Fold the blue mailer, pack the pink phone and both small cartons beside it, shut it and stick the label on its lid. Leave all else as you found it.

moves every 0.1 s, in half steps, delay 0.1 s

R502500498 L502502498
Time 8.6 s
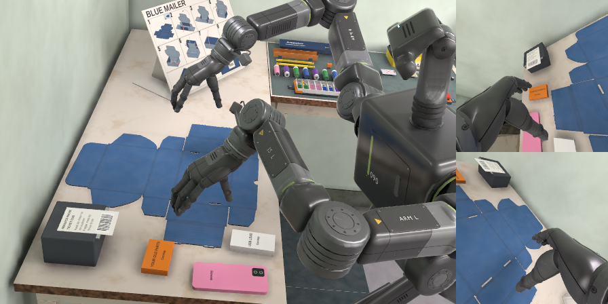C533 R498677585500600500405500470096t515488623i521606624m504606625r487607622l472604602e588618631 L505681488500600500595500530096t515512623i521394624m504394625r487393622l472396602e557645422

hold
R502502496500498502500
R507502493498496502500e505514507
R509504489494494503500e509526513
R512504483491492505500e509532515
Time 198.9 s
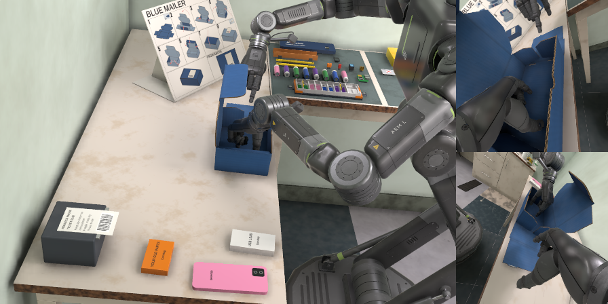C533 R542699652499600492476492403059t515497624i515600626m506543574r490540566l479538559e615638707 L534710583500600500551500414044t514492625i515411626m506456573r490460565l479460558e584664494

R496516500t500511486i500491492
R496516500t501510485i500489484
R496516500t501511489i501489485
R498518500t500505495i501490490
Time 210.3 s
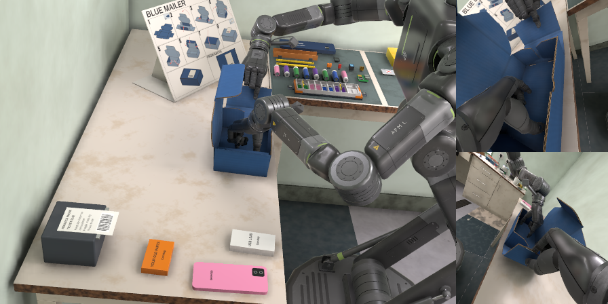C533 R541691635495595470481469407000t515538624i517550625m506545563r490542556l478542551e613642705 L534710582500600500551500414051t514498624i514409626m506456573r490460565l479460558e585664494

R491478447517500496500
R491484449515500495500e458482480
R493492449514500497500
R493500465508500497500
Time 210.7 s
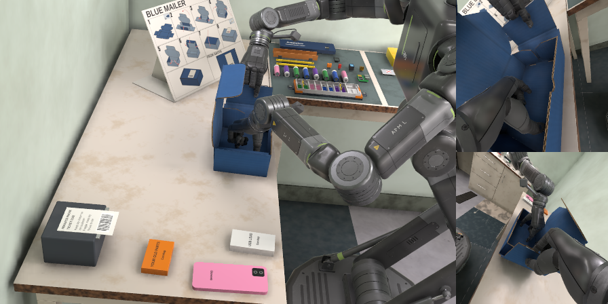C533 R540685625497599483481483403000t515538624i517550625m506545563r490542556l478542551e605638702 L534710582500600500551500414051t514498624i514409626m506456573r490460565l479460558e585664494

R498510504498500498500
R500520538490500501500
R503528553486500503500
R503530553486500503500
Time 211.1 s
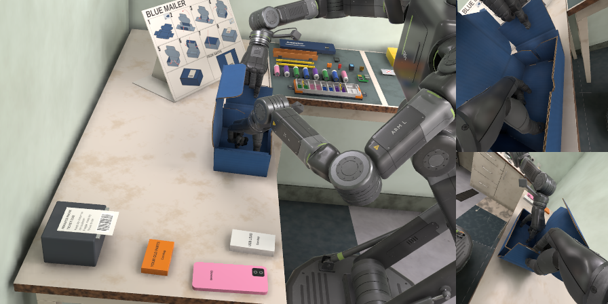C533 R540685624497599485480485403000t515538624i517550625m506545563r490542556l478542551e604637702 L534710582500600500551500414051t514498624i514409626m506456573r490460565l479460558e585664494

R501530548486500501500
R500526538488500501500
R500516520
hold
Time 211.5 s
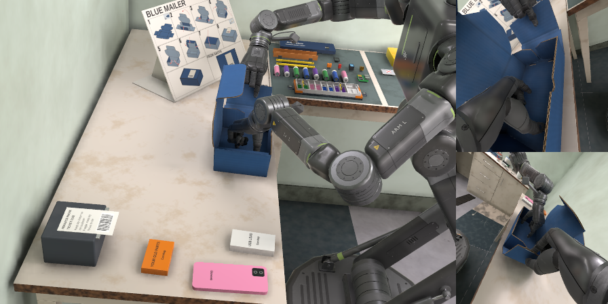C533 R541690634496597476481475405000t515538624i517550625m506545563r490542556l478542551e611640705 L534710582500600500551500414051t514498624i514409626m506456573r490460565l479460558e585664494

hold
R496502500t502516494i503483492r500501500
R496500500t501507498i501493497
R496498500t500499500i500501500r500499500
R498492502r500499500
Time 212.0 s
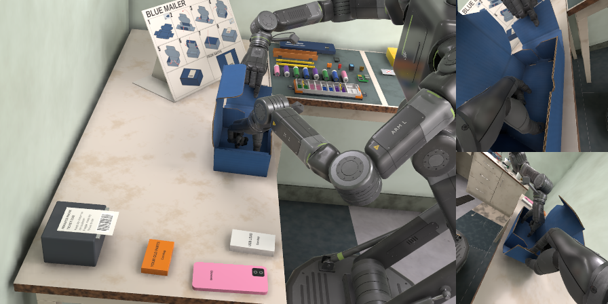C533 R541690634495597475481475405000t515538624i517551625m506545563r490543556l478542551e612640705 L534710582500600500551500414051t514498624i514409626m506456573r490460565l479460558e585664494

R497474506496498502500t500498500i500501500
R499456510490498501500t500498500i500501500
R499450514488500503500t500496500i499505500m500500501e515482514
R500454516486502503500t500491500i498512500m500500502r500499502l500499501e519482516
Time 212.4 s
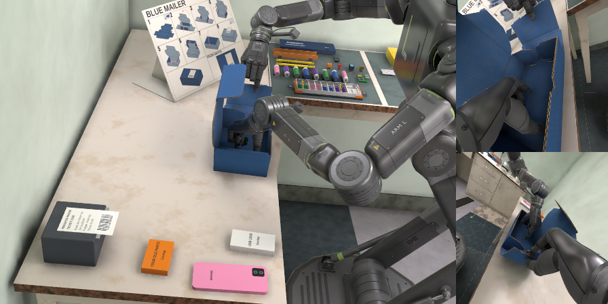C533 R541684636495596472482471406000t515535625i517552625m506545563r490542556l478542551e613639706 L534710582500600500551500414051t514498624i514409626m506456573r490460565l479460558e585664494

R504480519482506502500t500486500i498517500m500499507r500499506l501498505
R506508523478510504500t500483500i499519500m500499504r500499505l501497505
R507524531473514507500t501484500i500518500m500498505l501499506
R508530537469516509500t500491500m500499504r500500502l500499504
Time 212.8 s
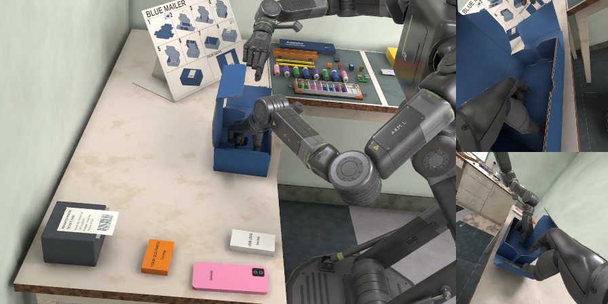C533 R542679639491591460479459412019t515522625i515569625m506544568r490541561l479540555e618638709 L534710582500600500551500414051t514498624i514409626m506456573r490460565l479460558e585664494

R510534541467516509500m500500505r500500502l500500503
R508536543469516511500r500500502e549542497
R507538533473514509500m500501502r500500502l500500501e541550488
R504542519479510508500r500500502e530554481
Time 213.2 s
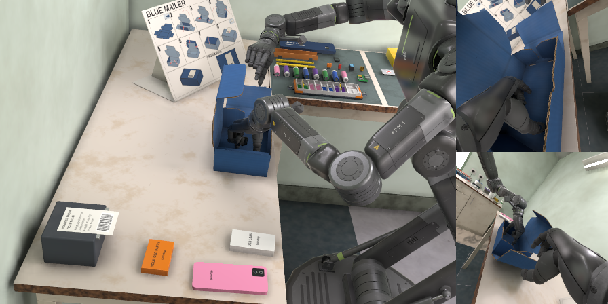C533 R543684647478578442473438427034t515513625i515580625m506543573r490541563l478539559e629644710 L534710582500600500551500414051t514498624i514409626m506456573r490460565l479460558e585664494

R498552496489506505500r500500502e513558471
R497560472e502562464
R492536457500498498500t500501500e495546469
R493510449502496496500
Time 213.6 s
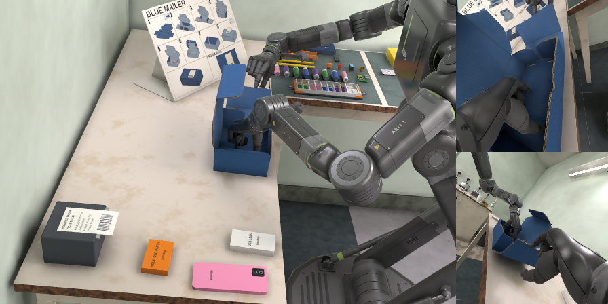C533 R544694647472571435472430435034t515513625i515581625m506544574r490541565l478539559e633656705 L534710582500600500551500414051t514498624i514409626m506456573r490460565l479460558e585664494

R491490447506494497500i500499500
R489484449508492497500
R489484449508492497500
R489486447508492497500i500499500
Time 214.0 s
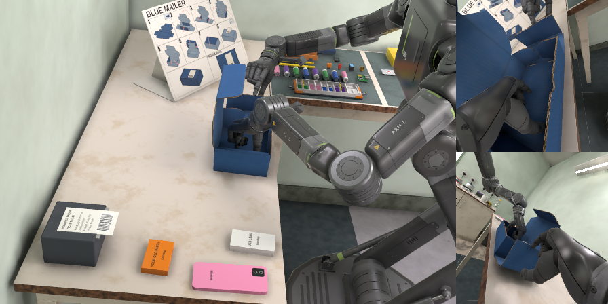C533 R543693637476574437473432431034t515513625i515580625m506544574r490541566l478539559e630659702 L534710582500600500551500414051t514498624i514409626m506456573r490460565l479460558e585664494

R489490445510492497500
R489496445510490497500
R489502445508490497500e461496486
R489508447508490497500e461496486
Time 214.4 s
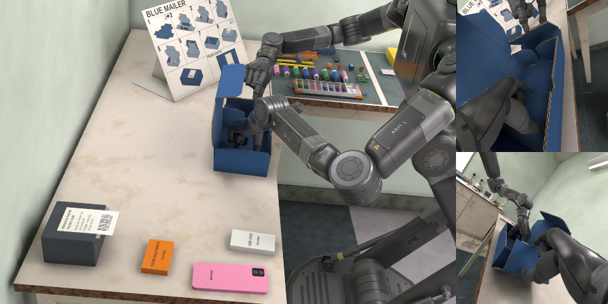C533 R541690625482578440477438425034t515513625i515580625m506544574r490541566l478539559e623658700 L534710582500600500551500414051t514498624i514409626m506456573r490460565l479460558e585664494

R489524445513488495500
R489538445519486496500
R490544459525486494500t497488501
R490544477531486493500t495478503
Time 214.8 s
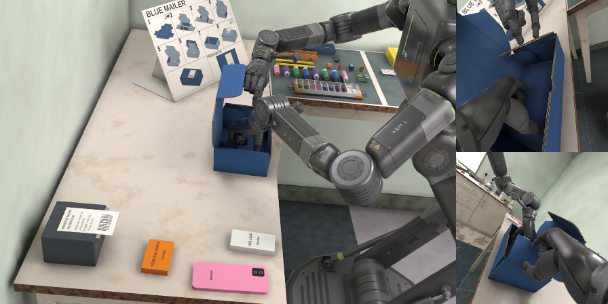C533 R540690615489584448482446417016t519530621i515580625m506544574r490541566l478539559e613656697 L534710582500600500551500414051t513498624i513408626m506456573r490460565l479460558e585664494

R494552481529488495500t492476503
R496554483522490496500t490472504
R497554490512494497500t488469503i500501500
Rt486466503
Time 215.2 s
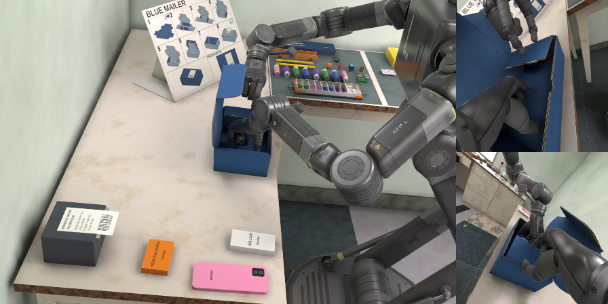C533 R539691613495593465487465407017t522530620i515580625m506544574r490541566l478539559e604651695 L534710582500600500551500414051t513498624i513408626m506456573r490460565l479460558e585664494

Rt485462502
Rt484460500
Rt486459499
Rt488457497
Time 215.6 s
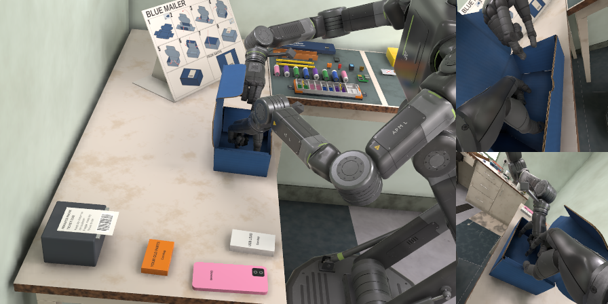C533 R539692611496594466488466407018t516529623i515580625m506544574r490541566l478539559e603651693 L534710582500600500551500414050t514496625i514407626m506456573r490460565l479460558e584664494

R501542514t491456495
Rt494454495
Rt499455496
Rt503458496
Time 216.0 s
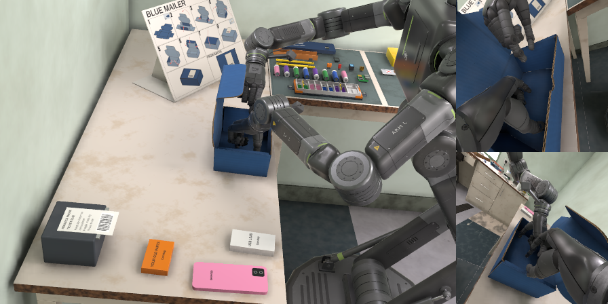C533 R539692610495594466489466407021t507526624i515581625m506544574r490541566l478539559e603652693 L534710582500600500551500414050t514496625i514406626m506456573r490460565l479460558e584664494

Rt506460496
Rt508463497 Lt500505500
Rt509468497
Rt508472498
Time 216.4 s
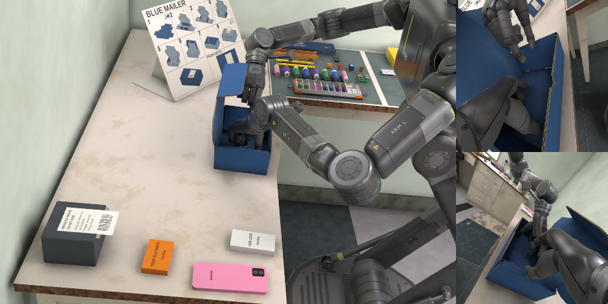C533 R539693610495594466489466407025t511522624i515581625m506544574r490541566l478539559e603652693 L535710583501600499551499414056t517499624i515401625m506456573r490460565l479460558e584664495

Rt508475498
Rt508477498
Rt509478499
Rt509478499
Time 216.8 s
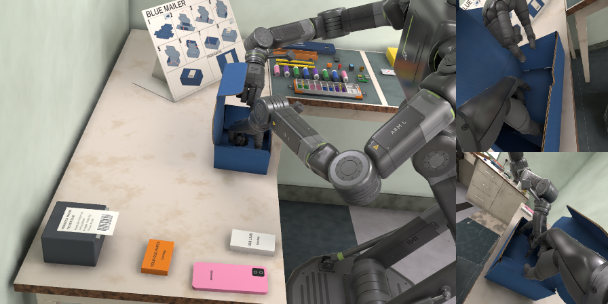C533 R538693611495594467489467406023t514524622i515581625m506544574r490541566l478539559e603652693 L535710583501600500551499414060t516503624i515400625m506456573r490460565l479460558e584664495

Rt509477500
hold
Rt509476501
hold
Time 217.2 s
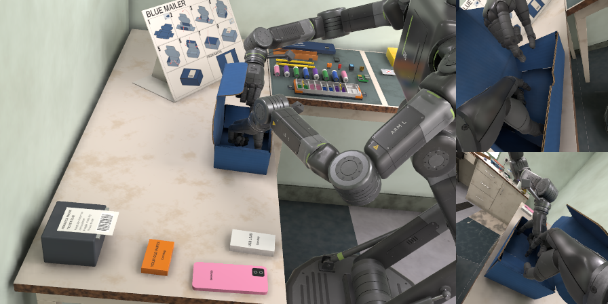C533 R538693611495594467489467406021t516526620i515581625m506544574r490541566l478539559e603652693 L535710583501600500551499414060t516503624i515400625m506456573r490460565l479460558e584664495

R505522511
R503502508494504497500
R503488510490506497500
R500484516486506501500
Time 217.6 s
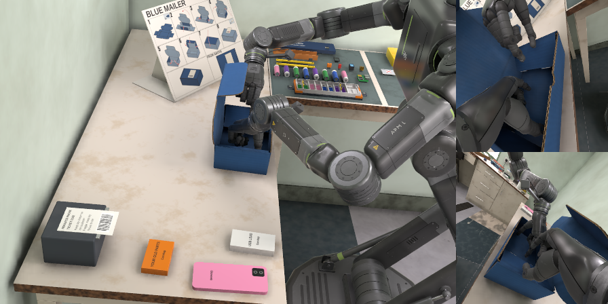C533 R538692611495594466488466407026t519521621i515581625m506544574r490541566l478539559e603652693 L535710583501600500551500414060t516504624i515400625m506456573r490460565l479460558e584664495

R502486524480508502500t502486500
R503490532472510503500t500492500 Lt499496501i500505501
R502494544465512505500t498498500 Lm500500499r500500499
R503500553465512507500t497501501e557522516 Li500505501
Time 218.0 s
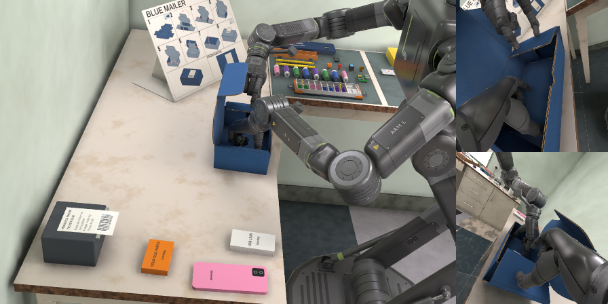C533 R538688616492588454484453413044t523503621i515581625m506544574r490541566l478539559e610653697 L535710583500600500551500414061t516504624i515401625m506456573r490460565l479460558e585664494

R502510559469512509500t496503501 Lt499493501i500508502m500500498l500500499
R502520559473510507500t495506501 Lt499491501i500510502m500500497r500500498l500500498
R503534551480508504500t495508502 Lt499489501i500512502m500500497r500500497
R501542534483506504500t496507502 Lt499486501i500515502m500500497l501499498
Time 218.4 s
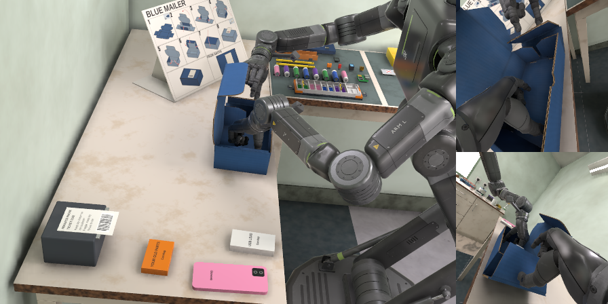C533 R539688627483575436480434427041t519506622i515581625m506544574r490541566l478539559e620658699 L535710583500600500551500414060t516504624i515401625m506456571r490460563l479460557e585664494

R499544514490504503500 Lt500485501i501517502m500500497r500500497l501499498
R497540490t499503501 Li501516502m500500497l501499498
R495528471 Lt500486502i501515502m500500497r500500497l500500498
R494514455504498498500i500499500e485504490 Lt499487502i500514502m500500497l500500498
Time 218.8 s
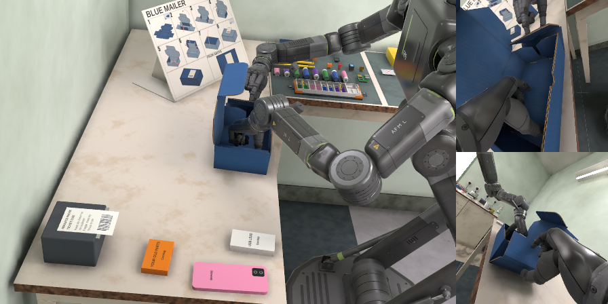C533 R539696630479569431480428434035t515512624i515581625m506544574r490541566l478539559e623664696 L535710583500600500551500414060t516504624i515401625m506456567r490459560l479459555e585664494

R493502451510496497500 Lt499488501i500513501r500499498l500500498
R492498455519492494500 Lt499487501i500515502m500499498r500499498l500499498
R494498459527490493500 Lt500483501i501518502
R494500461531490493500t501501499 Lt500485501i501516502r499499499
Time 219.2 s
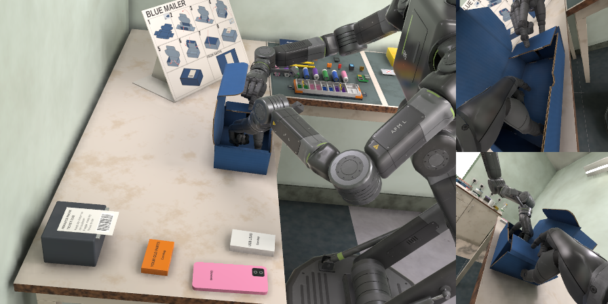C533 R539697621483574436480433428035t514512625i515580625m506544574r490541566l478539559e619663694 L535710583500600500551500414061t516504624i515401625m506456564r490459557l479459552e585664494

R496500463533488491500 Lt500487501i501513502
R499500470533486491500t501502499 Lt499490501i500511501r499498499
R500500478531488495500t502503500 Lt500494501i500508501m500500501r500499500
R500498482526490497500t502505500 Lt500496501i500506501m500501502r500500501l500501501
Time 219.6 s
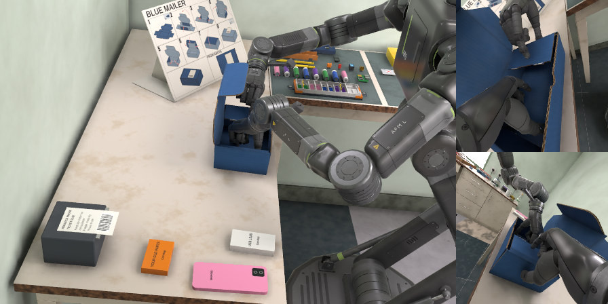C533 R538697615492588454484453413037t514510624i515580625m506544574r490541566l478539559e609656694 L534710583500600500551500414057t516501624i515403625m506455563r490458556l478458551e585664494

R499498486519492496500t502505500i500499500e472476497 Lt500497501i500505501m500501503r500501503l501501502
Rt502510500i501494500m500500499e484486498 Li500503501m500501504r500501504l501501503
Rt502512500i501492499m500500498r500500498l501501498 Lt500498500m500500504r500501504l501501503
Rt501512500m500500497r500500497 Lm500500504r500501503l500501503
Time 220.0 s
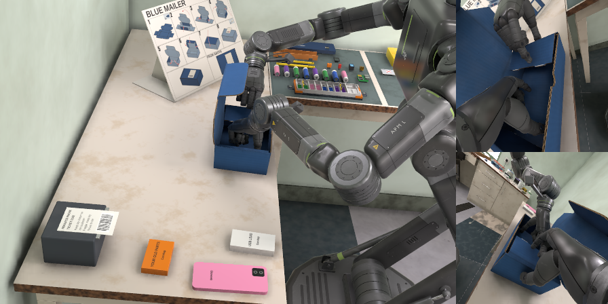C533 R539697613496594467488467406039t514507624i515579625m506544574r490541566l478539559e604652694 L534710583500600500551500414057t516502625i515404625m506456566r490458559l479459553e584664494

Ri500498500m500500497l501500497 Lm500500503r500501503
Rm500500497r500500497l500500498 Li500502500l500500502
R500502496500500500500t502513500m500500497l500500498 Lm500500502
R504504504504502500500m500500499 Lt500499500r500500501
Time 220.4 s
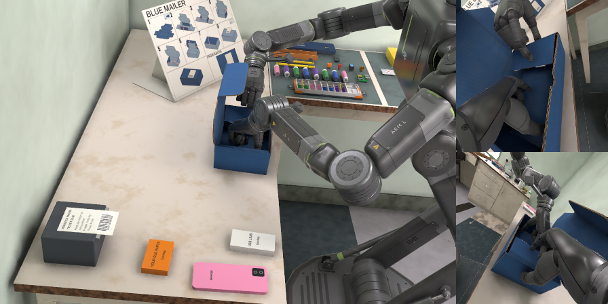C533 R539697613496594467488467406036t514507624i516574625m506544570r490541562l479539556e604652694 L534710583500600500551500414057t516502624i515404625m506456570r490460563l478460557e585664494

R507504513510504499500
R505504511512504497500t503512499i500496499 Lm500500501r500500501l501500501
R500506504512502497500i500493499r500500501l500500501 Li500502501
R498508502514500497500i500492499
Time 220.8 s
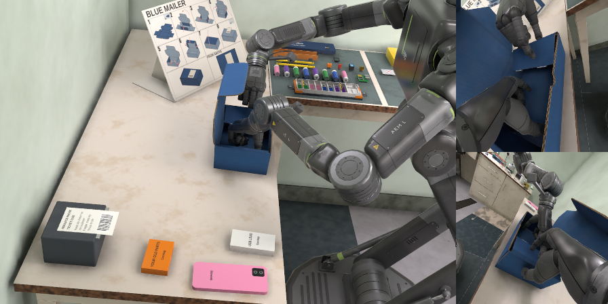C533 R540697615496596473486473405027t514516624i515574625m506544569r490541561l479540555e604650695 L534710583500600500551500414057t516502624i515403625m506456572r490460564l478460558e585664494

R498506500514500497500t501505500
R498506500514500497500t501506500i501495500
R498506500516500498500t500507500 Lm500500501r500500501
R498508500516500498500t501508499i501494499
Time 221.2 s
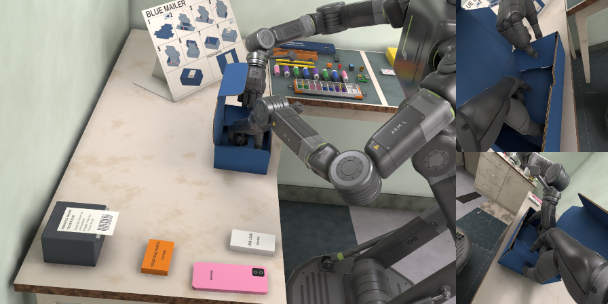C533 R540698616498599483486483402021t515520624i515568625m506544569r490541562l478540556e602647695 L534710583500600500551500414057t516502624i515403625m506456572r490460564l479460558e585664494

R498506500516500498500t501510498i501492498r500501499l500500499
R500506502514500497500t501510498i501491498m500500499
R498508504510500497500t501510498i501491498r500501498
R497508506510500497500t501511498i500492498m500500498l501501499
